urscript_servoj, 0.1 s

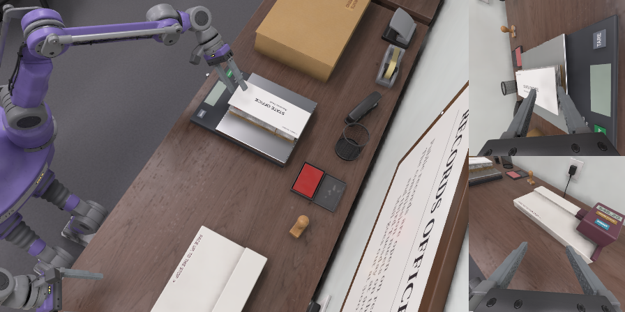R joints 20 -9 93 53 57 101, 470 -192 132, 62 45 -64, 62 -78 5, 80. L joints 51 15 97 55 67 22, 465 529 103, 72 -17 -67, -68 -1 -73, 44. Torso joints 172. Camera 767 -311 1274, -15 46 -87, 88 46 10
servoj([0.3431, -0.1586, 1.6253, 0.9163, 0.9995, 1.7645]) # right
rq_move(0) # right
servoj([0.8919, 0.2662, 1.6878, 0.9675, 1.1670, 0.3832]) # left
rq_move(115) # left
set_torso([0.172])

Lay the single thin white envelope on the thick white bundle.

servoj([0.3420, -0.1569, 1.6256, 0.9153, 0.9991, 1.7658]) # right
servoj([0.9092, 0.2480, 1.6997, 0.9679, 1.1830, 0.3743]) # left
